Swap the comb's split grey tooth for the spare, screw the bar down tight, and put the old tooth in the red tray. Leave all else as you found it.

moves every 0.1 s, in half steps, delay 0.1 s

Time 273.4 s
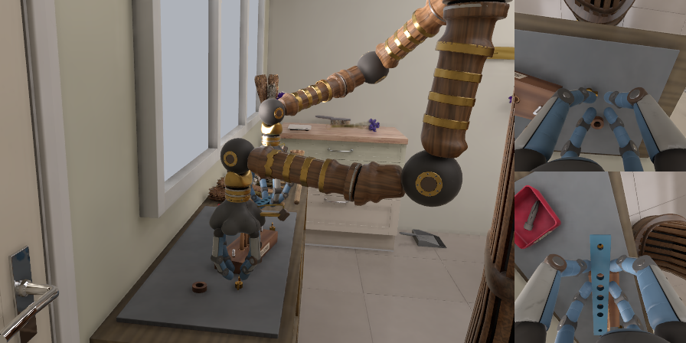C514 R511608595500600500531500405045t500467678i533501678m502532677r467499677e596503640 L490623502500600500568500427028t500523679i523500678m500476679r476500679e584552456

R474500418500492500500e444504459
R473498419500494500500e443502457
R476498427500494503500e451504458
R481500438500494503500
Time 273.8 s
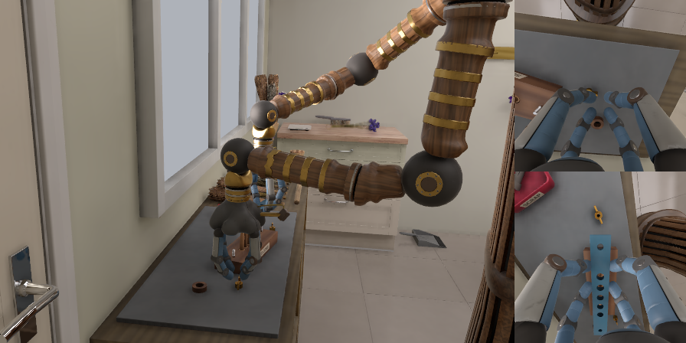C514 R505609580501600500536500407045t500467678i533501678m502532677r467499677e588504633 L490623502500600500568500427028t500523679i523500678m500476679r476500679e584552456

R488498455
R494498470500498500500
R498498487
hold
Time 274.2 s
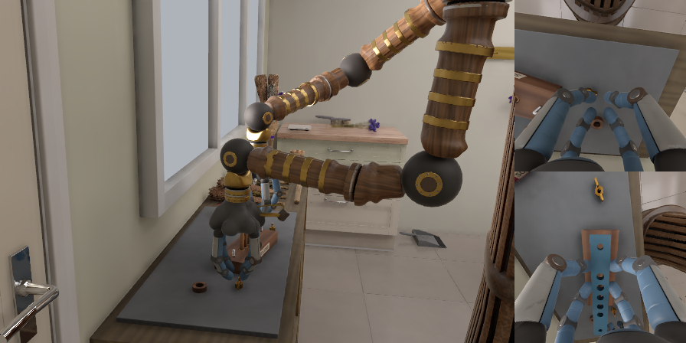C514 R501609569500600501539500408045t500467678i533501678m502532677r467499677e581505627 L490623502500600500568500427028t500523679i523500678m500476679r476500679e584552456

R503498500498500501500
hold
hold
hold
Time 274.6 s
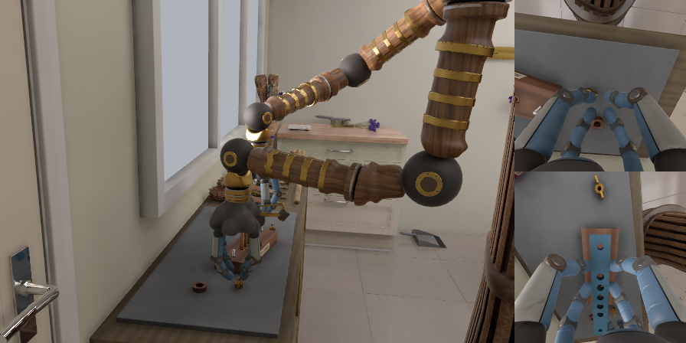C514 R501609569500600500539500408045t500467678i533501678m502532677r467499677e582505627 L490623502500600500568500427028t500523679i523500678m500476679r476500679e584552456

R502500499
R503500500
hold
hold
hold
